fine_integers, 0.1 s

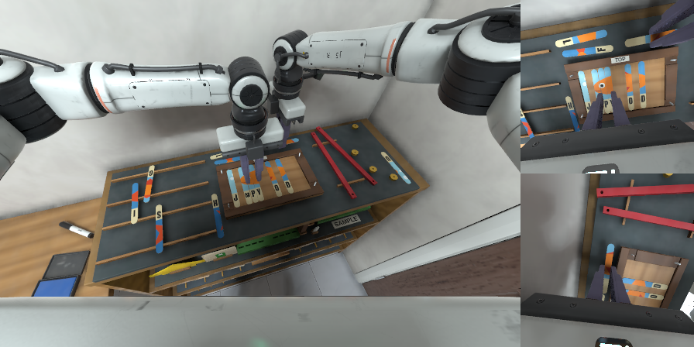R 579 -64 51, 0 0 -100, -95 -31 0, 14. L 439 19 60, 0 0 -100, 27 -96 0, 19. Base. Head 0 54. Camera 143 -1 487, 58 0 -81, 0 -100 0
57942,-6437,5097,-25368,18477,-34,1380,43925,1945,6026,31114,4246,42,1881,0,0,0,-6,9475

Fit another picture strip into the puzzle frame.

56543,-5837,6797,-27159,15723,-29,0,43527,6245,6926,31132,4110,42,2481,-16,1,3,-33,9464
